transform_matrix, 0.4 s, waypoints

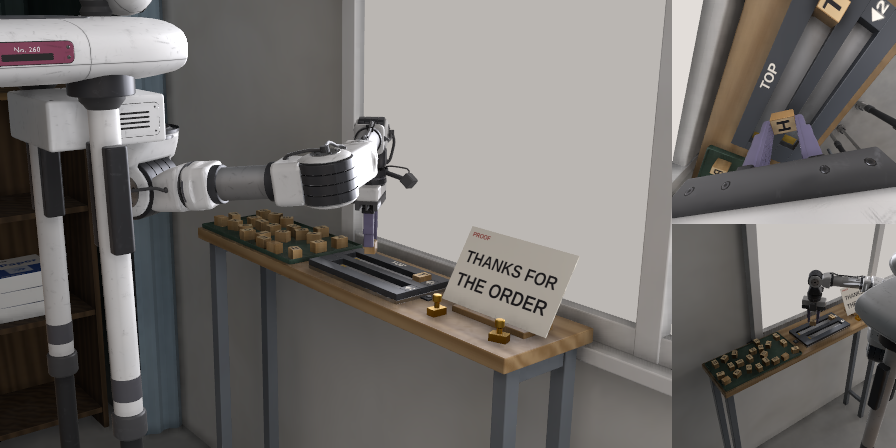R 705 -76 75, 0 0 -100, -75 -66 0, 31. Base. Camera -407 -1441 564, 58 77 -25, 80 -60 0
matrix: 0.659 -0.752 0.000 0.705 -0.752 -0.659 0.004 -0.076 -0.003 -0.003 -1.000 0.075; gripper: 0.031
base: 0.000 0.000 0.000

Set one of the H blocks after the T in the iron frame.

matrix: 0.200 -0.980 0.007 0.717 -0.980 -0.200 -0.002 -0.160 0.003 -0.006 -1.000 0.075; gripper: 0.000
base: -0.001 0.000 0.000
